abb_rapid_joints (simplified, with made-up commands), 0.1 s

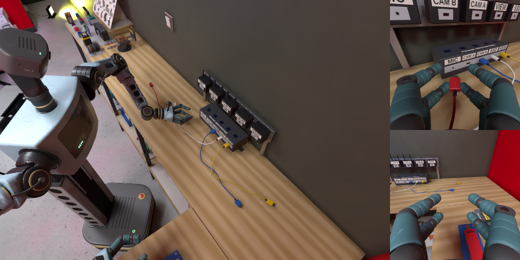R joints 21 124 -72 129 61 46 108, 395 -362 1075, 83 52 -21, 53 -85 0, 44, tips 19 -30 131, 19 30 131, -19 29 131, -19 -30 131. L joints -1 70 -50 119 130 60 25, 480 339 924, 96 19 -20, 19 -98 0, 40, tips 18 29 131, 19 -28 131, -19 -15 130, -19 15 130. Torso joints 754. Base. Camera 580 -488 1852, -5 62 -79, 100 7 0
T_ROB_R: MoveAbsJ [21.2,124.1,-71.8,128.5,60.9,45.6,107.9], v10, fine, tool0;
T_ROB_R: g_MoveTo 43.9;
T_ROB_R: Set_thumb [18.6,-30.5,131.2];
T_ROB_R: Set_index [18.6,29.6,130.8];
T_ROB_R: Set_middle [-18.6,29.5,131.0];
T_ROB_R: Set_ring [-18.6,-29.6,131.2];
T_ROB_L: MoveAbsJ [-0.5,69.9,-49.5,119.2,130.5,59.8,25.2], v10, fine, tool0;
T_ROB_L: g_MoveTo 40.5;
T_ROB_L: Set_thumb [18.4,28.7,131.1];
T_ROB_L: Set_index [18.6,-28.0,131.3];
T_ROB_L: Set_middle [-18.6,-14.7,130.1];
T_ROB_L: Set_ring [-18.6,14.8,129.9];
Set_torso [753.9];
Set_base [0.0,0.0,0.0];

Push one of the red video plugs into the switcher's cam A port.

T_ROB_R: MoveAbsJ [21.2,124.0,-71.8,128.4,60.9,45.6,107.9], v10, fine, tool0;
T_ROB_R: g_MoveTo 43.8;
T_ROB_R: Set_thumb [18.6,-30.8,131.2];
T_ROB_R: Set_index [18.6,29.2,130.6];
T_ROB_R: Set_middle [-18.6,29.2,130.8];
T_ROB_R: Set_ring [-18.6,-29.9,131.3];
T_ROB_L: MoveAbsJ [6.7,51.4,-49.9,113.2,135.7,71.3,10.2], v800, fine, tool0;
T_ROB_L: Set_thumb [18.3,29.1,131.3];
T_ROB_L: Set_index [18.6,-27.9,131.4];
T_ROB_L: Set_middle [-18.6,34.5,79.4];
T_ROB_L: Set_ring [-18.6,-34.5,80.0];
Set_base [0.1,0.1,0.0];
